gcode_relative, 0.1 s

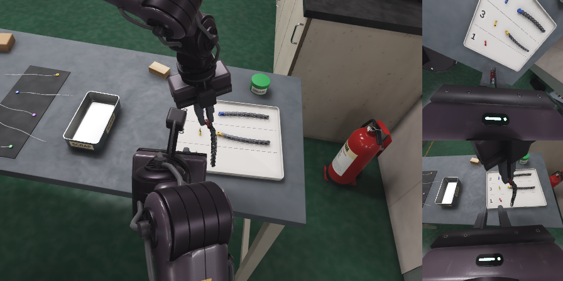R 481 109 199, 38 65 -66, 87 -50 0, 24. L 579 181 181, 16 -7 -98, 98 -10 17, 9. Camera 351 -202 688, 33 51 -80, 89 -45 8

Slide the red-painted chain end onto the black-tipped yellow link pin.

T2 G91 G1 X-13.3 Y1.8 Z1.1 A1.4 B2.2 C-5.4 S0.0
